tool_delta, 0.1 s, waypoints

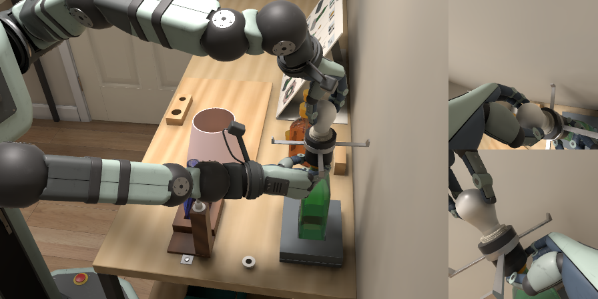R 136 558 623, 66 21 73, 74 1 -67, 15, tips 13 21 104, 13 58 105, 6 38 52, -9 37 46. L 140 449 626, 0 100 -1, -73 0 -68, 39, tips 13 -13 105, 20 -64 105, 5 -64 105, -8 -34 54. Base. Camera 1545, -3 64 77, 100 5 0

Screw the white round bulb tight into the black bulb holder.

R500499500500500499486t501521493i503479493m500500500r500500499 L499500499501500546484t501474494i499513497m500512496r500500499 B500500500
